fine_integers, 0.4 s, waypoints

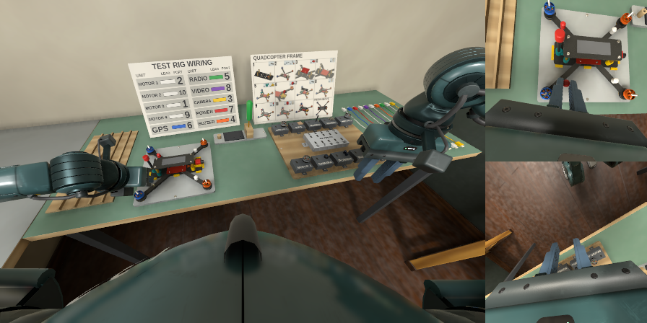R 330 -284 186, 0 0 -100, 16 99 0, 28. L 395 292 79, 54 2 -84, 4 -100 0, 13. Base. Head 0 48. Camera 108 0 479, 67 0 -74, 0 -100 0
32967,-28383,18610,2561,31309,11,2825,39495,29234,7902,-30053,-528,-8803,1259,0,0,0,9,8367

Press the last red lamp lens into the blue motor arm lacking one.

33019,-28369,18594,2559,31306,0,2825,39421,29874,5726,-30001,-775,-8786,0,-6,1,-1,9,8365
